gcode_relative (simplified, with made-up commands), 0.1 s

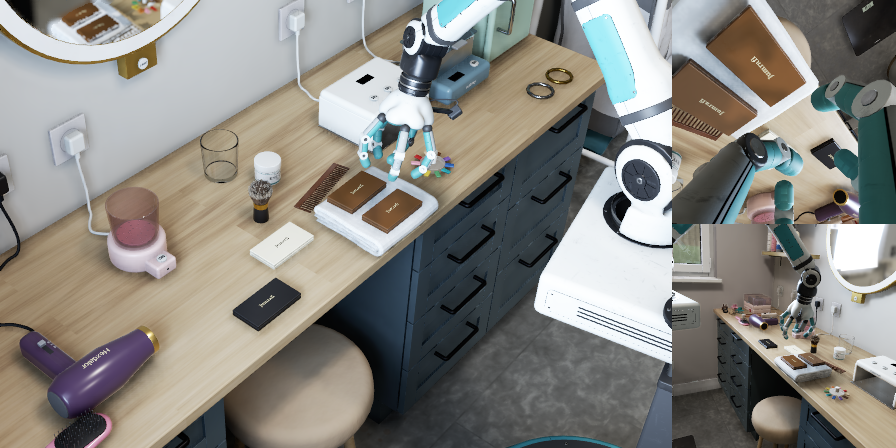R 559 -104 169, 6 30 -95, 18 94 30, 62, tips 0 10 132, 44 -15 147, 31 43 147, -31 43 147, -44 -15 146. Camera -88 1338 1349, 36 -67 -65, -87 -49 3

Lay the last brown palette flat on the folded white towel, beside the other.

M2
